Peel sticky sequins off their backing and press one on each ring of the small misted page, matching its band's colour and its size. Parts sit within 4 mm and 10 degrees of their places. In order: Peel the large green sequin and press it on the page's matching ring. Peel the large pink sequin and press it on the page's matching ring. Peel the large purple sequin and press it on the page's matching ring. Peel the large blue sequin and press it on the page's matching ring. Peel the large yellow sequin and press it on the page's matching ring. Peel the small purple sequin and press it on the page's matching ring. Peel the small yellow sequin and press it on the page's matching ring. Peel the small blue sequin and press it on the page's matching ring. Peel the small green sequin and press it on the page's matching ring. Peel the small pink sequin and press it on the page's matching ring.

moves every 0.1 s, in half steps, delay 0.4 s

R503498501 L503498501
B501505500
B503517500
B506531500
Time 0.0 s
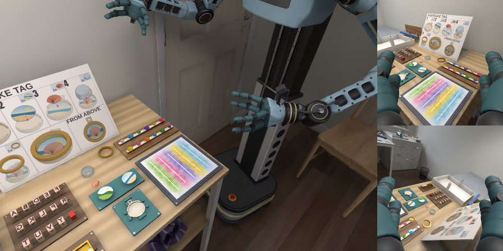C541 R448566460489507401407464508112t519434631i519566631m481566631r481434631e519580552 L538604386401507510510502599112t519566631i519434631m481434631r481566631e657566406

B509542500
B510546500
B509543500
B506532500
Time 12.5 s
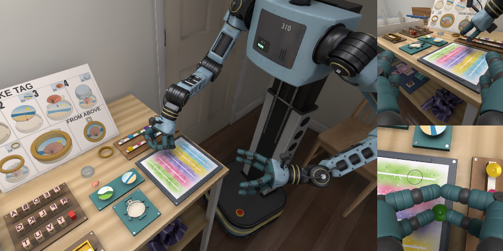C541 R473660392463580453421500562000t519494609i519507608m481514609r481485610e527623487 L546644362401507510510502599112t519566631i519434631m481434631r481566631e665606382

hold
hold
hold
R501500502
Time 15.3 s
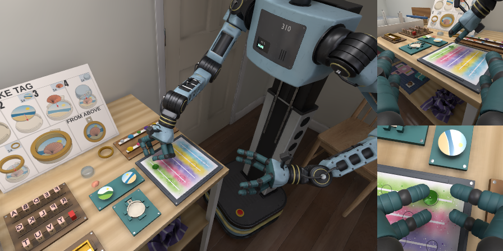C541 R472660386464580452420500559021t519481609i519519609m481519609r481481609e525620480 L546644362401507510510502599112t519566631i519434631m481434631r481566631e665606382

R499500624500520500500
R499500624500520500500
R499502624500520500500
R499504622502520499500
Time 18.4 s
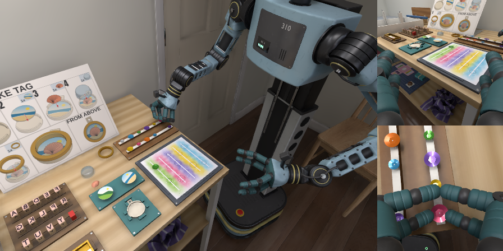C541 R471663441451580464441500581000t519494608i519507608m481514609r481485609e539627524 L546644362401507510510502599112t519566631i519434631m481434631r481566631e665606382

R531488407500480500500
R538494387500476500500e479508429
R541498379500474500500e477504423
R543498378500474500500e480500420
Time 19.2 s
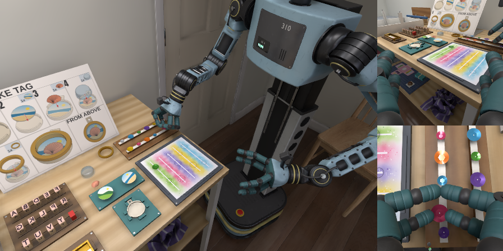C541 R477660422456580459431499572000t519494608i519508608m481514609r481485609e536629511 L546644362401507510510502599112t519566631i519434631m481434631r481566631e665606382

R543498378500474500500e488478410
R543498378500474500500e490470407
R543502380499474498500e491464406
R541506390497476499500e494460414
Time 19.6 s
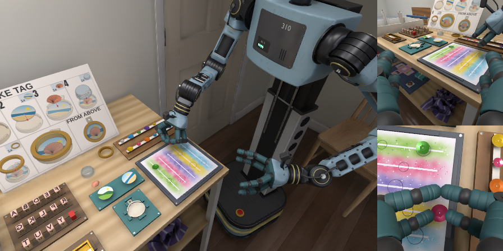C541 R485660400463580453421500561000t519494608i519508608m481514609r481485609e533628496 L546644362401507510510502599112t519566631i519434631m481434631r481566631e665606382

R535510407497480499500
R525514435498486501500
R514520466
R506518489
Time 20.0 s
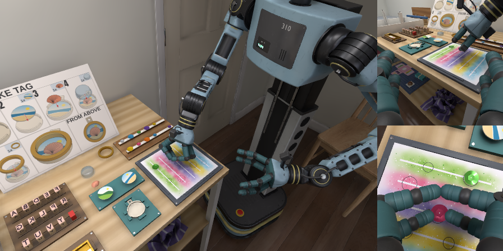C541 R492660379471581449413499549000t519494608i519508608m481514609r481485609e531623480 L546644362401507510510502599112t519566631i519434631m481434631r481566631e665606382

hold
R502504504
hold
hold
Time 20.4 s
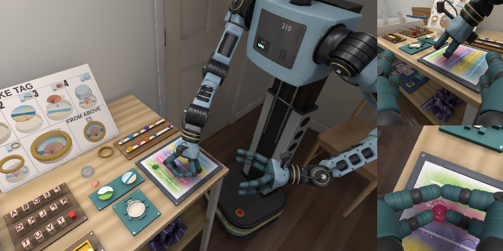C541 R497663366475580446409499540000t519494608i519508608m481514609r481485609e532618470 L546644362401507510510502599112t519566631i519434631m481434631r481566631e665606382

hold
R499502503
R496506502
R496508502
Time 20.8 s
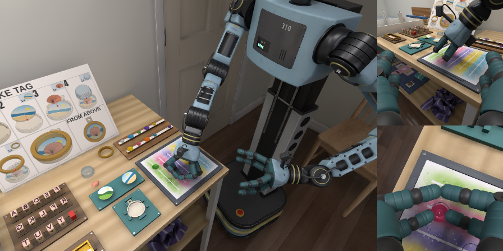C541 R497664366476580445408500540000t519494608i519508608m481514609r481485609e532618469 L546644362401507510510502599112t519566631i519434631m481434631r481566631e665606382

R498508501
hold
hold
Rr500503499
hold
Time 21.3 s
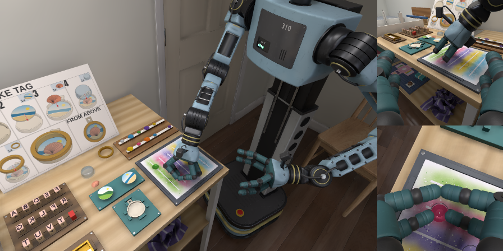C541 R497665365476580445408500540000t519494608i519508608m481514609r481485609e532617469 L546644362401507510510502599112t519566631i519434631m481434631r481566631e665606382

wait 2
Rt500499500r500502499
Rt500494501i500504501m500501500r500500499
Rt500489501i500509501m500504500r500498500
R501498502t500489500i500510501m500505500r500497500
R502486504t500493500m500505501r500496501
R499470507
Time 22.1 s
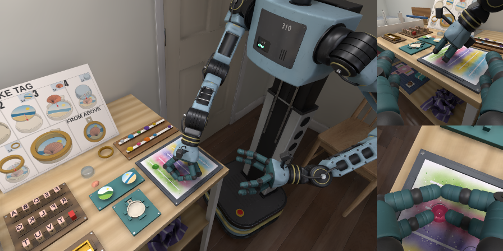C541 R497665365476580445408500540000t519494608i519508608m481514609r481485609e532617469 L546644362401507510510502599112t519566631i519434631m481434631r481566631e664606382

R487464525500504500500m500501500r500499501
R472466548500510500500
R454480577498518501500
R440490601498524501500
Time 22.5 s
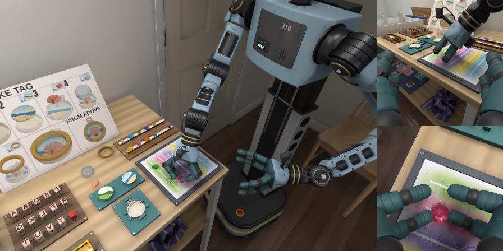C541 R497665365476580445408500540018t519482609i519517609m481518609r481482608e532617469 L546644362401507510510502599112t519566631i519434631m481434631r481566631e665606382

R429498616498526501500e489530583
R426498619498528501500e489524583
R425500622499528503500e491520582
R425500622499530503500e495516578
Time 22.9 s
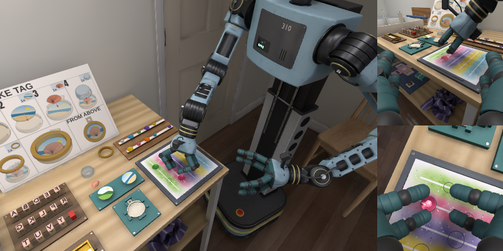C541 R493660372473580446410500545021t519482609i519518609m481519609r481481609e531620474 L546644362401507510510502599112t519566631i519434631m481434631r481566631e665606382

R425500622501530502500e497512575
R427500621500530500500e499508570
R427500621501528502500e500504567
R429502621499528503500e501500565
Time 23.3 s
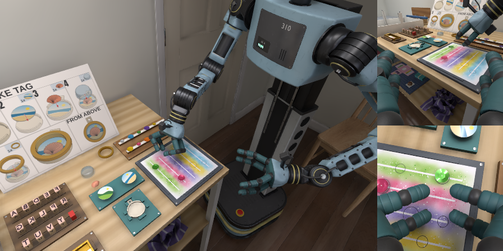C541 R480659391465579450419500558021t519482609i519518609m481519609r481481609e529625489 L546644362401507510510502599112t519566631i519434631m481434631r481566631e665606382

R438504606499524503500e501498554
R450508583500520500500e500498541
R469516552500514500500
R487522525
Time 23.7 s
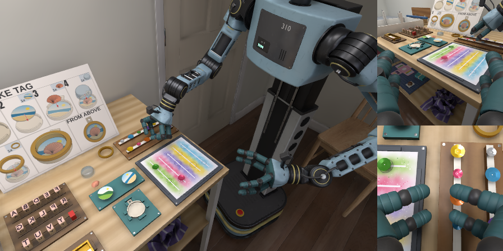C541 R467659411457579456430500571021t519482609i519518609m481519609r481481609e529627501 L546644362401507510510502599112t519566631i519434631m481434631r481566631e665606382

R497518508501502502500
R502510504
hold
hold
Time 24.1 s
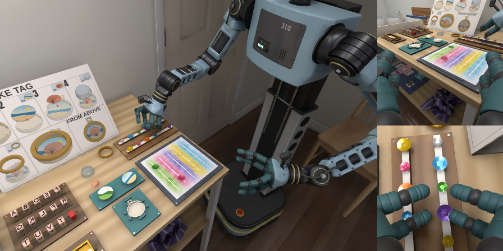C541 R457661427451578462439501579021t519482609i519518609m481519609r481481609e529626509 L546644362401507510510502599112t519566631i519434631m481434631r481566631e665606382

hold
Rt500505500i500495500m500495500r500505500
hold
R500498500t500505500i500495500m500495500r500505500
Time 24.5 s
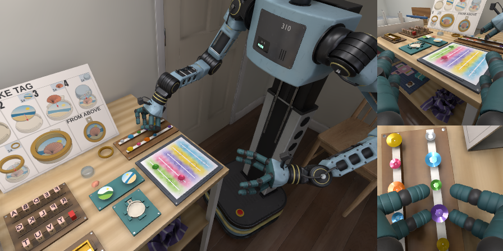C541 R457663428450578462439500580021t519482609i519518609m481519609r481481609e529627510 L546644362401507510510502599112t519566631i519434631m481434631r481566631e665606382

Rt500505500i500495500m500495500r500500499
Rt500505500i500495500m500495500r500499499
Rt500505500i500495500m500501500
Rt500505500i500495500m500501500
